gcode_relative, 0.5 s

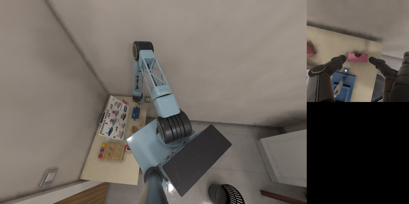R 638 -83 72, 35 -19 -92, -49 -87 -1, 67, tips 0 -47 176, 30 125 157, 0 43 178, -30 125 157. Base. Camera -5 165 1182, 41 -29 -86, -58 -82 0

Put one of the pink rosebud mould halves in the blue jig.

G91 G1 X0.0 Y0.0 Z0.0 A0.0 B0.0 C0.0 S54.3
M100 (thumb) 0.0 7.5 0.1
M100 (middle) 0.0 -7.3 0.6
